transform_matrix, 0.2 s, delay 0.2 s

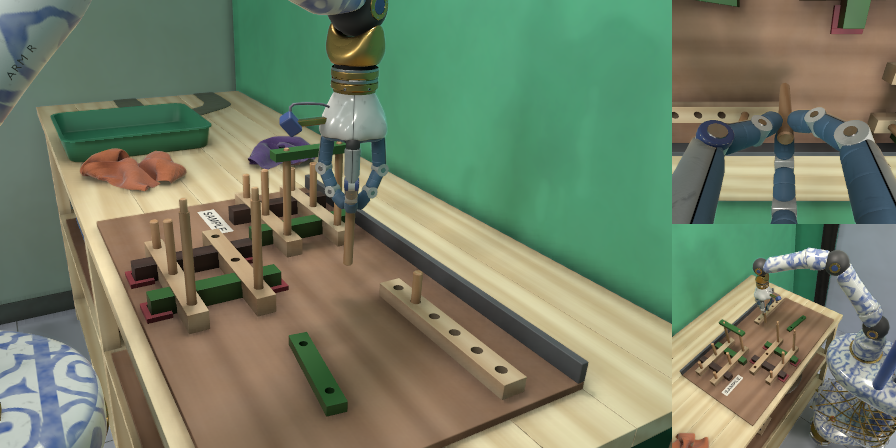R 581 128 170, 0 0 -100, 50 87 0, 7, tips 0 -10 146, 10 6 146, -10 6 146. Base. Camera 195 -541 472, 44 81 -40, 88 -47 2
matrix: -0.868 0.497 0.002 0.581 0.497 0.868 -0.004 0.128 -0.004 -0.003 -1.000 0.170; gripper: 0.007; thumb: 0.000 -0.010 0.146; index: 0.010 0.006 0.146; middle: -0.010 0.006 0.146
base: 0.000 0.000 0.000

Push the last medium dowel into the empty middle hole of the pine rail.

matrix: -0.868 0.497 -0.002 0.523 0.497 0.868 -0.001 0.205 0.001 -0.001 -1.000 0.176; gripper: 0.016; thumb: 0.000 0.010 0.133; index: -0.015 -0.008 0.126; middle: 0.016 -0.010 0.125
base: 0.000 0.000 0.001
